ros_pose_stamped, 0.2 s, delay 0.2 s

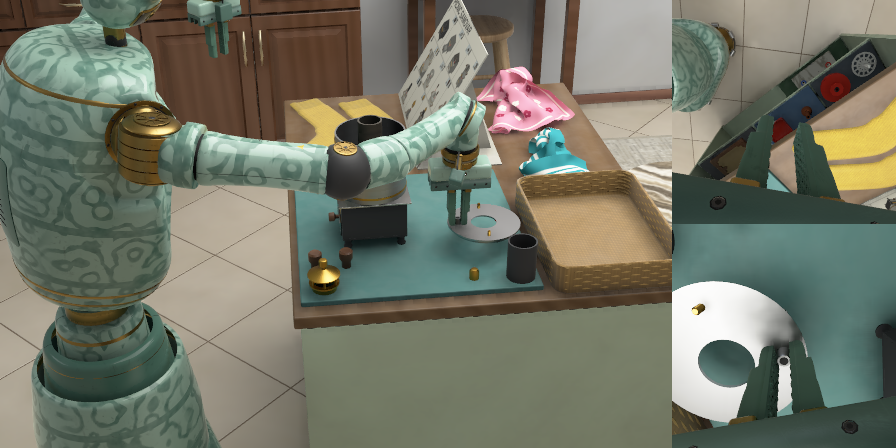R 655 -292 76, 0 2 -100, -93 36 1, 11. L 402 330 257, -1 0 -100, 95 32 -1, 19. Base. Camera -177 -1683 1024, 33 79 -51, 91 -41 -4
right_pose: {position: {x: 0.6547, y: -0.2925, z: 0.0765}, orientation: {x: -0.568, y: 0.823, z: 0.008, w: 0.006}}
right_gripper: {position: 0.0113}
left_pose: {position: {x: 0.4020, y: 0.3296, z: 0.2570}, orientation: {x: -0.585, y: -0.811, z: 0.002, w: 0.003}}
left_gripper: {position: 0.0192}
base: {forward: 0.0000, left: 0.0000, turn_left: 0.000}

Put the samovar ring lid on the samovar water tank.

right_pose: {position: {x: 0.6352, y: -0.2783, z: 0.1773}, orientation: {x: -0.571, y: 0.821, z: 0.007, w: 0.005}}
right_gripper: {position: 0.0000}
left_pose: {position: {x: 0.4018, y: 0.3298, z: 0.2570}, orientation: {x: -0.585, y: -0.811, z: 0.002, w: 0.003}}
